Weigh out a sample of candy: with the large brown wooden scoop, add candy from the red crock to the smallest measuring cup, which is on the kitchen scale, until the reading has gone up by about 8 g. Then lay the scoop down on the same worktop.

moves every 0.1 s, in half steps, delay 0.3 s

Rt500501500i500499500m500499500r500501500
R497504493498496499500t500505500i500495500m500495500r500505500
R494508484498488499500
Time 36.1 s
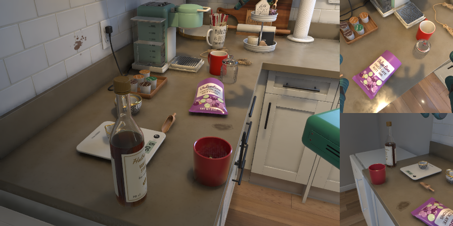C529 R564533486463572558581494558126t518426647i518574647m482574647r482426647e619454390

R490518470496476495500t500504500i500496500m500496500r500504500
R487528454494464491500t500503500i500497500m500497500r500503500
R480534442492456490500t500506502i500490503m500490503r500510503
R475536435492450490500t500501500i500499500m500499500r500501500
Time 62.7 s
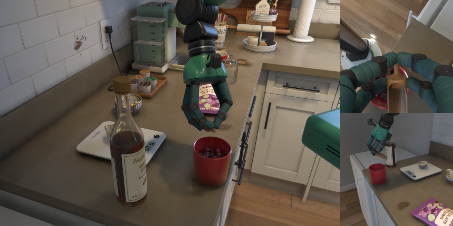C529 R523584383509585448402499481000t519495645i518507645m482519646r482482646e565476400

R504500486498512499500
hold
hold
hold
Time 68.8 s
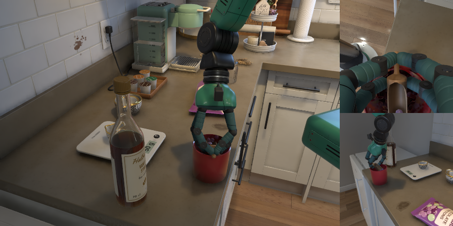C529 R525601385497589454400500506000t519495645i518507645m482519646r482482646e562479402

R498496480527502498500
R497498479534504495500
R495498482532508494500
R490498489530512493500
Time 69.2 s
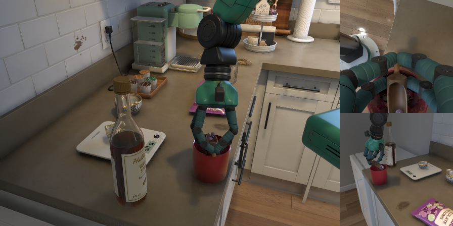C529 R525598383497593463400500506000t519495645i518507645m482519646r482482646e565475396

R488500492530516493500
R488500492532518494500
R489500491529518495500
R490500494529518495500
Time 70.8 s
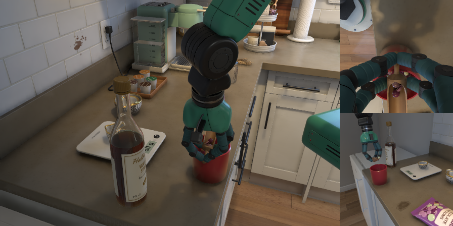C529 R521597378507597521405500532000t519495645i518507645m482519646r482482646e562477372

R500494500484500506500
R502490504476500508500
R502488504467500510500
R502488504465500511500
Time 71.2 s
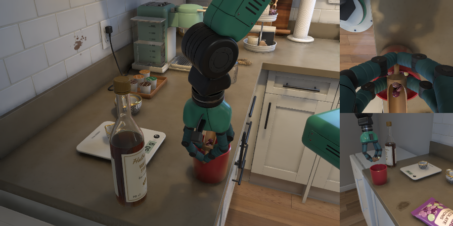C529 R520597378507598520405500532000t519495645i518507645m482519646r482482646e562476372

R502488504465500514500
R502488504465500514500
R500488504464500512500
R500490504465500511500
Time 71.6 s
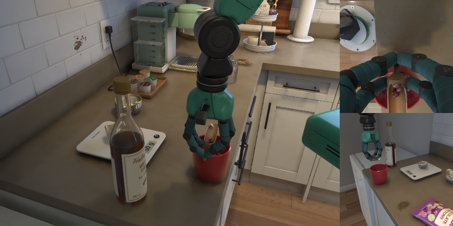C529 R521595378500600498405500532000t519495645i518507645m482519646r482482646e567472380

R501488503466500512500
R499490502471498512500
R499492502477498509500
R500498500488500504500
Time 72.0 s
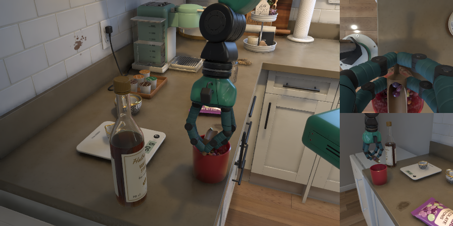C529 R521593378491596473406500533000t519495645i518507645m482519646r482482646e570471389

hold
R501500498
hold
hold
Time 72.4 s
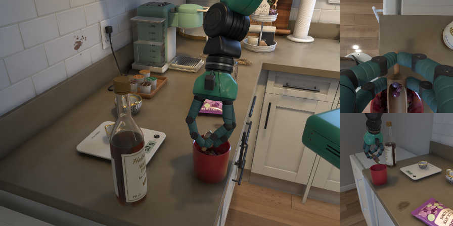C529 R520591378485589458405499532000t519495645i518507645m482519646r482482646e570471394

hold
R492500505
R485498509
R471496519503502499500
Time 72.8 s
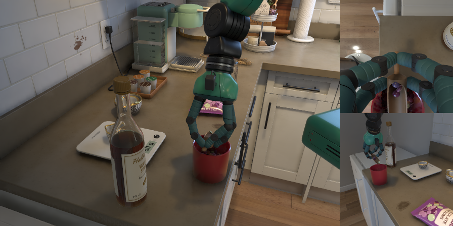C529 R521591378485589458405499533000t519495645i518507645m482519646r482482646e570471394

R458494528504502498500
R443492537504502498500
R431492546504504498500
R422494548506504499500
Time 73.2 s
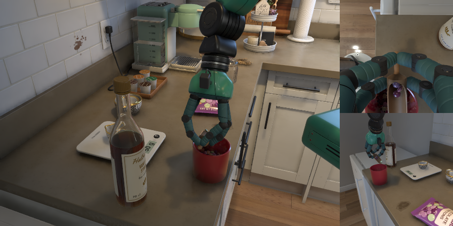C529 R517590380485590458406499533000t519495645i518507645m482519646r482482646e569472395

R421496547506502499500
R419500541506502499500
R416506539504504500500
R415514533503504499500
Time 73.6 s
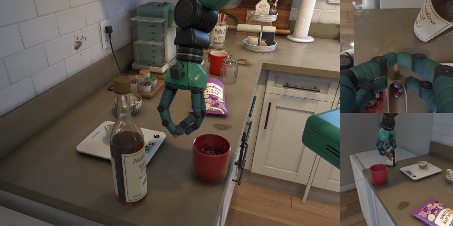C529 R503589389486591462406500535000t519495645i518507645m482519646r482482646e563477398

R415518529504504498500
R414524523
R413528518504502500500t500501500i500497499m500494498r500507498
R417530516504502500500t500498500i500501500m500497499r500504499
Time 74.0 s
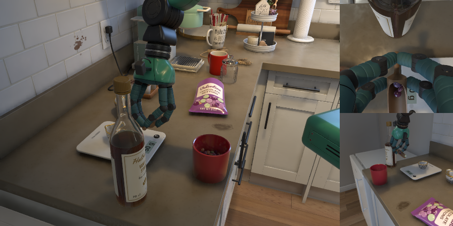C529 R485590398486592464407500537000t519495645i518507645m482519646r482482646e553488402

R420530513504502500500
R429526512
R442520508502502501500t500502499i500497499m500493498r500507498
R460514508t500507497i500490496m500487495r500513495
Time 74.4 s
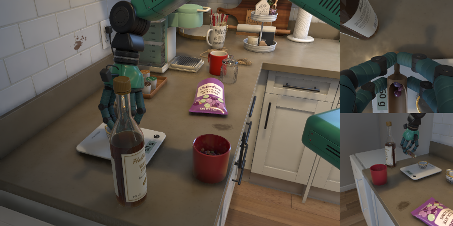C529 R467596402487594467408501538000t519494645i518507645m482520646r482482647e541505404

R476508504t500509496i500487494m500483493r500516493
R489504502t500505498i500492497m500488496r500512496
Rt500499501i500500501m500497499r500504499
Ri500501500
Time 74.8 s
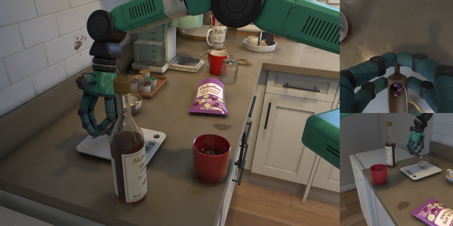C529 R455600404487594469408501539000t519494645i518507645m482520646r482482646e534523405

Rt500499500m500496499r500504499
hold
Rt500505498i500493497m500490497r500510496
Rt500509496i500487494m500483494r500516494
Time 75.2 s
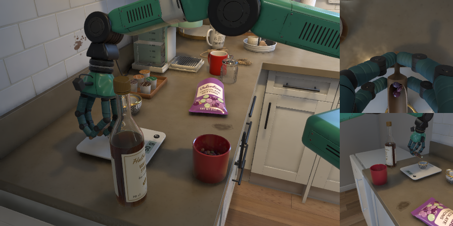C529 R453601404487594469408500539000t519494645i518508645m482520646r482482646e533526405

hold
Rt500505497i500491496m500487495r500513495
R500498504493502503500t500507497i500488495m500484494r500515494
R500498507486502508500
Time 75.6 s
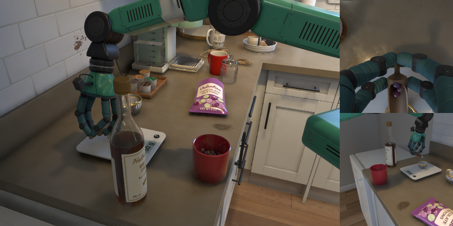C529 R453601404487594469408500539000t519495645i518507644m482520646r482482646e533526405

R501498513476500511500
R502496515470500514500
R504494519467500515500
R504490519467500515500
